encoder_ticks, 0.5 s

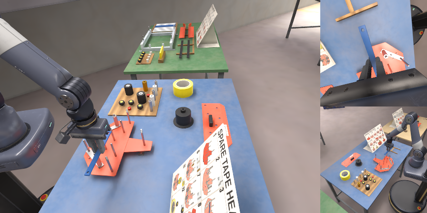R joints 19 35 104 -1 41 87, 424 -126 146, 0 -1 -100, -96 27 -1, 15. Torso joints 576. Base. Camera 625 -569 625, 4 79 -61, 99 -12 -9
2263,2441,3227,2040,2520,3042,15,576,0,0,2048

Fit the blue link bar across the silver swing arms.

2063,2390,3334,2051,2467,3222,0,576,0,0,2048
